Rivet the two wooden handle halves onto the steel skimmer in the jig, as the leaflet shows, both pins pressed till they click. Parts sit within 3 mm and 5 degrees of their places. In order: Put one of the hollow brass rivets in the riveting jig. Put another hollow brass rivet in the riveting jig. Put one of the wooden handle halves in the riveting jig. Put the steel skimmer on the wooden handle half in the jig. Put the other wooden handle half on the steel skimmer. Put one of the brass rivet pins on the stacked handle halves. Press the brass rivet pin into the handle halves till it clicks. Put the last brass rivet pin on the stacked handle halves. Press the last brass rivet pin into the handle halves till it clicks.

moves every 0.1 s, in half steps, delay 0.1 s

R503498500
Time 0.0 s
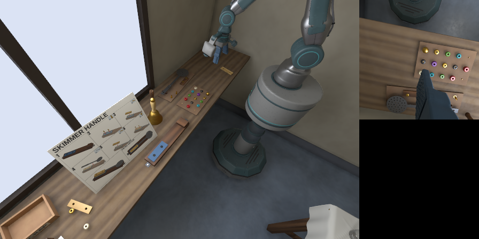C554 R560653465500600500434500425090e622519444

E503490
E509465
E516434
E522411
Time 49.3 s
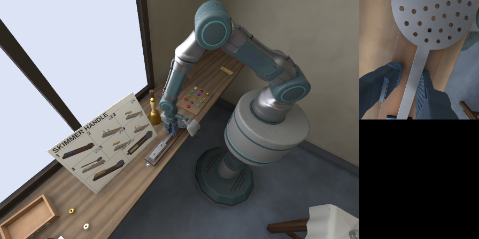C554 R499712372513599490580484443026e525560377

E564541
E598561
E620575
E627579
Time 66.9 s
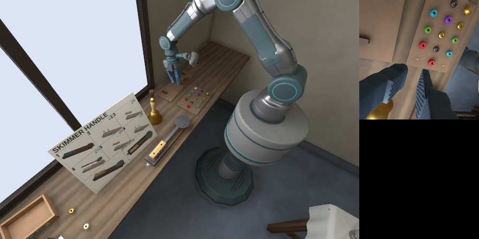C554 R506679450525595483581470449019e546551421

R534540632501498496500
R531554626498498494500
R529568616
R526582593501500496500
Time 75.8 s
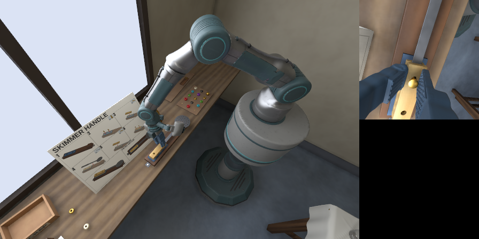C554 R483706351523596484579473445018e522565366

hold
R504490499505500507500
R502484499510500516500
R498474501515500522500
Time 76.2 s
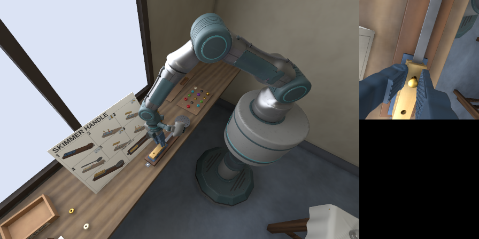C554 R483704351517598488580479444018e524562364

R491472504516500524500
R487484506514500520500
R489500504509500513500
R492510502
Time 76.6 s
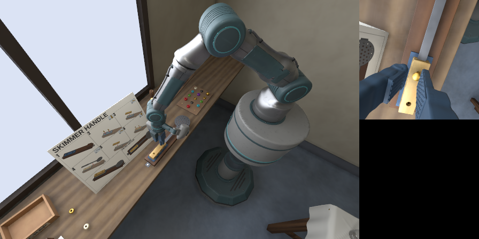C554 R480702352503600497582496442018e528557361

R501514502
R504516500
R507520500
R504520500
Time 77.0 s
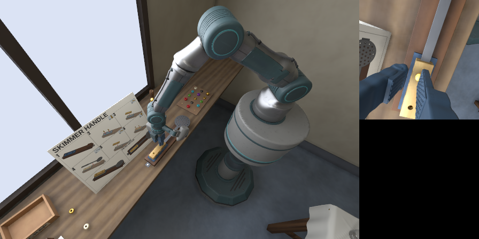C554 R480704352503600498582496443018e527558360

R504524502
R504522502
hold
hold
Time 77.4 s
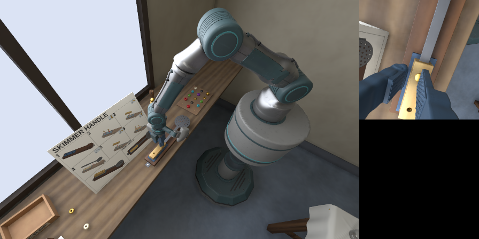C554 R480705352503600497582496443018e526559360

hold
R499498503
R499478503
R502452511
R512432523499500498500
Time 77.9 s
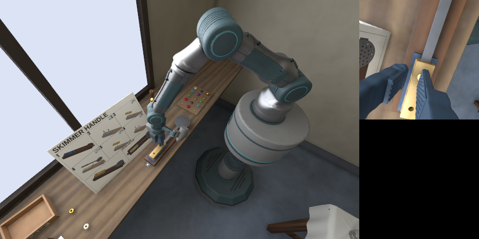C554 R480703352503600497582496442018e529556361

R521428555498498497500
R528436589497498495500
R533450614496498493500
R536464623496498493500
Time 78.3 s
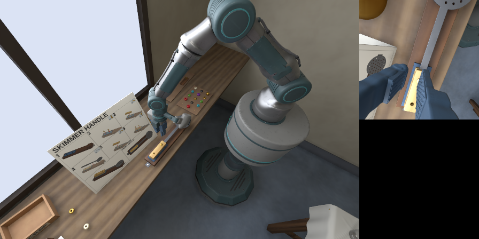C554 R484689366506600496582493443018e535546373

R537476626496498493500
R539482627496498493500
R540488628498498492500
R537492629498500492500
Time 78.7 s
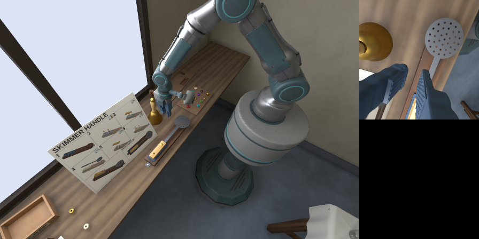C554 R492684393510599492583487445018e540543390

R538496631497500493500
R539500629497498493500
R540502631497498493500
R539502629499498492500
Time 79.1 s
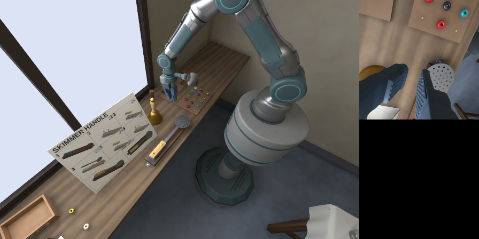C554 R500684421516598488582480446018e543546407

R539504631499498492500
R538508631498498494500
R538512631498498494500
R537514629497498492500
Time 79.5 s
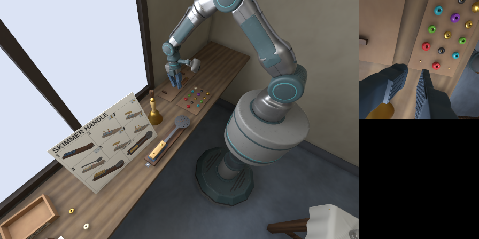C554 R507685449520597486582475448018e546553423

R537518627498498492500
R536524627498498494500
R535534625498498494500
R534544619498498492500
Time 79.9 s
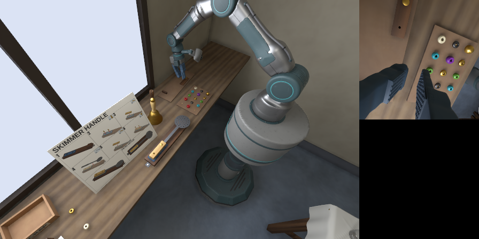C554 R515689476525595483581469450018e549567439

R530558602500498494500
R522566577501498496500
R514560544501498496500
R506546519
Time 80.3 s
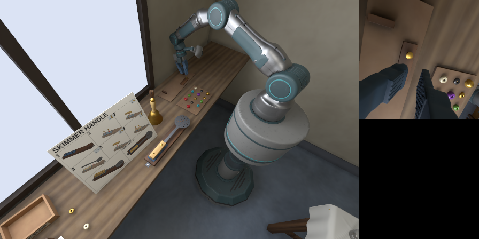C554 R521702496530594481580465452018e550586449

R501524504
R500506498502500500500
hold
hold
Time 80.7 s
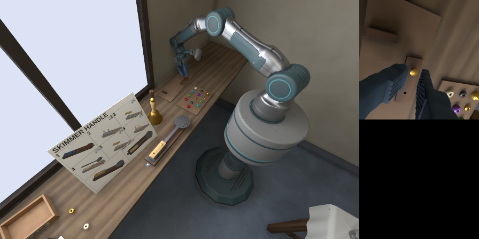C554 R521706497531593481580464452018e550589450

hold
hold
R499498496
R499498494
hold
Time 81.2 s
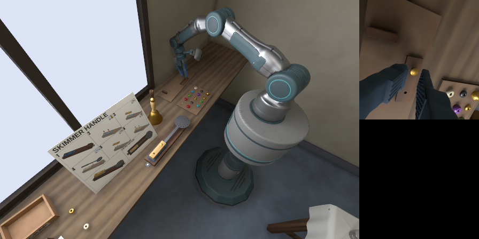C554 R521707497531593481580464452018e549589450

R499498496
hold
hold
R510506498
R518516499
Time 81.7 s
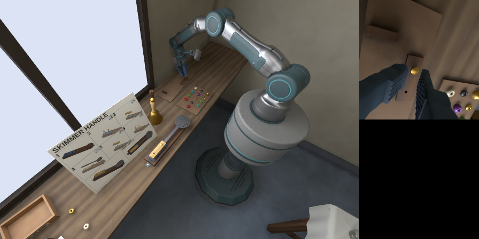C554 R521707497531593482580464452018e549589450

R518522499
R510522500
R502518500
R498512500
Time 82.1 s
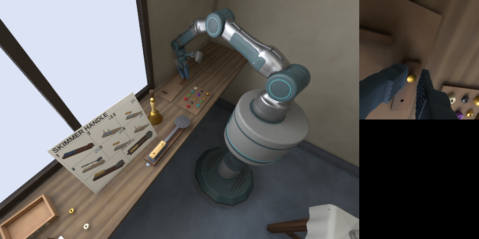C554 R524712497531593481580464452018e550592451

R498508500
R498506500
hold
hold
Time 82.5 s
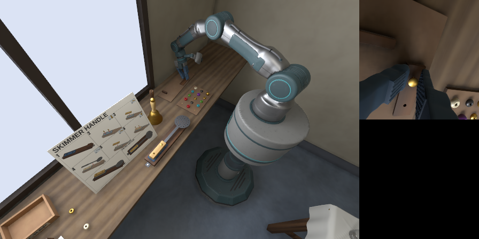C554 R523713497531593482580464452016e550594451

R500504498500500500492
hold
hold
hold
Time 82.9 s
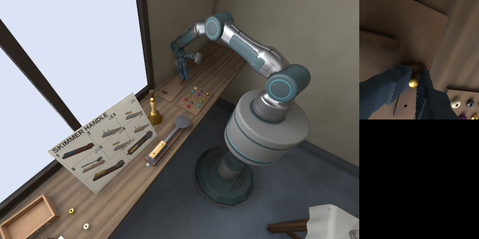C554 R523714497531593481580464452012e550594451

hold
hold
R500494500
R498482500
R498464498
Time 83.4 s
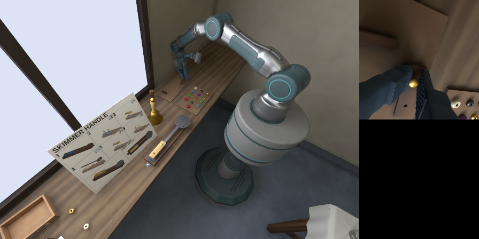C554 R522713498531593481580464452012e550593451

R497448493
R493428475
R487414454500502502500
R477414423
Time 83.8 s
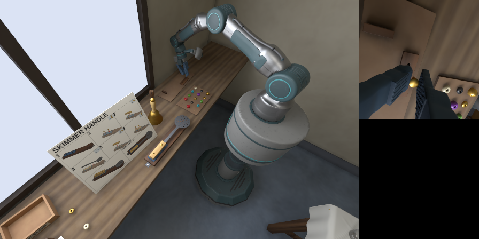C554 R521699493530594482580465451012e550580447

R468426396
R464440381500502500500
R463452375
R463462371
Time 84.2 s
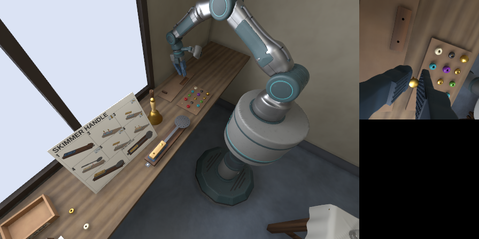C554 R513686470529594483580467450012e547561433

R459468370498502500500
R460474370499502502500
R461478370
R461482367500502502500
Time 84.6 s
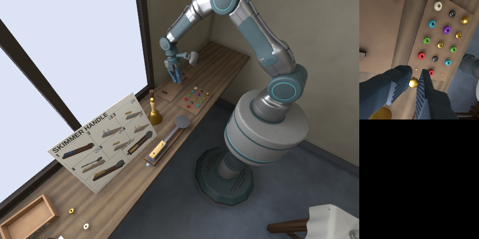C554 R505681443528595483580468449012e543552417

R459484368
R460486368499502502500
R460488370
R461492370499502502500
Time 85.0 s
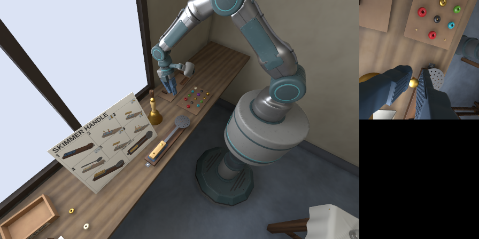C554 R496678415526595484579469448012e539547402

R460494368
R461496368
R460498368499502502500
R461504370499502504500
